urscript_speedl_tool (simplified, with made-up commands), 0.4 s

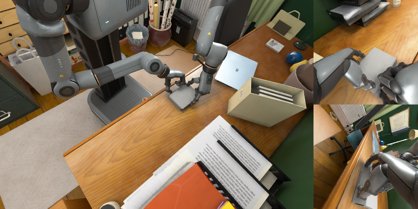R 165 692 474, 33 87 -37, 83 -8 55, 41, tips 18 7 117, 27 85 118, 6 44 75, -13 41 66. L 230 679 443, -38 91 15, -21 -24 95, 54, tips 18 -6 124, 29 -108 122, 6 -44 66, -13 -41 59. Base. Camera 1378, 7 88 47, 100 -8 0

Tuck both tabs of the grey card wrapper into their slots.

right: speedl(in_tool([-0.003, 0.001, 0.001, 0.00, 0.00, 0.00]), a=5)
right: rq_move(146)
right: set_thumb([-0.003, 0.001, 0.000])
right: set_index([0.000, 0.003, 0.001])
right: set_middle([0.000, 0.000, 0.000])
right: set_ring([0.000, 0.000, 0.000])
left: speedl(in_tool([0.002, -0.001, 0.000, -0.03, -0.01, 0.00]), a=5)
left: rq_move(150)
left: set_thumb([0.000, 0.000, 0.000])
left: set_index([0.000, 0.000, 0.000])
left: set_middle([0.000, 0.000, 0.003])
left: set_ring([0.000, 0.000, 0.000])
set_base([0.000, 0.000, 0.000])
